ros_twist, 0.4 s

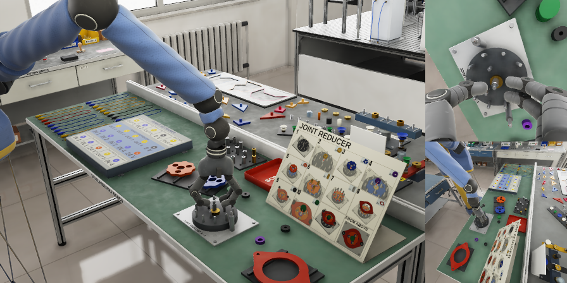R 126 -942 63, -2 7 -100, 51 -86 -7, 31, tips 0 -27 159, 15 26 161, -15 26 160. Base. Camera -1157 -1422 905, 85 32 -41, 32 -94 -6

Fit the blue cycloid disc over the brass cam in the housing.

twist: {linear: {x: 0.068, y: 0.028, z: 0.132}, angular: {x: -0.09, y: 0.03, z: 0.29}}
gripper: {position: 0.097}
thumb: {thumb_x: 0.000, thumb_y: -0.076, thumb_z: 0.041}
index: {index_x: 0.000, index_y: 0.070, index_z: 0.042}
middle: {middle_x: 0.000, middle_y: 0.072, middle_z: 0.041}
cmd_vel: {linear: {x: 0.000, y: 0.000}, angular: {z: 0.000}}
